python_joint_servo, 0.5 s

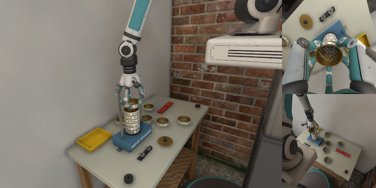R joints -28 47 110 0 24 27, 486 225 222, -1 -1 -100, 100 2 -1, 73, tips 0 -44 146, 42 -14 146, 27 36 146, -26 36 146, -42 -13 146. Torso joints 890. Base. Camera 20 763 543, 56 -74 -37, -81 -59 -4
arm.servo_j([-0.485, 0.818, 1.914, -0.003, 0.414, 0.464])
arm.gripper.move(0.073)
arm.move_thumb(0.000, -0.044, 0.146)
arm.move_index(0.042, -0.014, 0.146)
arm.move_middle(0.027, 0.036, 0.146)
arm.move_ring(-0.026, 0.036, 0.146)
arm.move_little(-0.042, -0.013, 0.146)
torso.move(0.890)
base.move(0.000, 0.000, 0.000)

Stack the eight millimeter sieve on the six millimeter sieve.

arm.servo_j([-0.478, 0.879, 1.870, -0.003, 0.393, 0.486])
arm.gripper.move(0.075)
arm.move_thumb(0.000, -0.045, 0.146)
arm.move_index(0.043, -0.014, 0.146)
arm.move_middle(0.027, 0.037, 0.146)
arm.move_ring(-0.026, 0.037, 0.146)
arm.move_little(-0.043, -0.013, 0.146)
